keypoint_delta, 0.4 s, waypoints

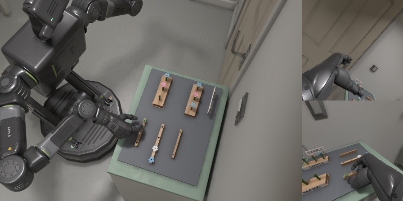R -39 1176 424, 61 69 39, 57 -4 -82, 13, tips 15 27 124, 15 66 125, 6 44 74, -10 41 66, -21 39 60. L 29 949 911, 21 9 -97, -96 21 -18, 96, tips 15 12 123, 21 -106 124, 4 -106 125, -13 -107 122, -28 -104 102. Base. Camera 1240, 1 92 40, 100 -1 0

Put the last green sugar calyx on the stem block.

R519522512501499497497500505t500503500i500497500m500500500r500500500l500499500 L500500500 B500500500
